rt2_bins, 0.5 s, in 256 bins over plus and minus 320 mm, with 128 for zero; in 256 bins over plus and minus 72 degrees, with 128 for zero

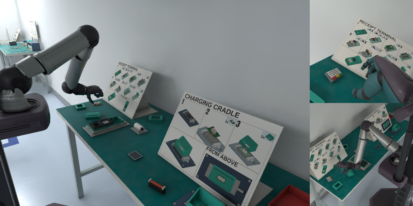R 470 362 78, 37 29 -88, 89 15 43, 40, tips 15 9 124, 15 85 125, 6 44 74, -10 40 66, -21 39 60. Base. Camera 93 -976 583, 48 80 -37, 86 -51 0

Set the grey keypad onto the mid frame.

0 135 155 116 103 158 90 146 128 128 128 128 128 128 128 128 128 128 128 128 128 128 128 128 128 128
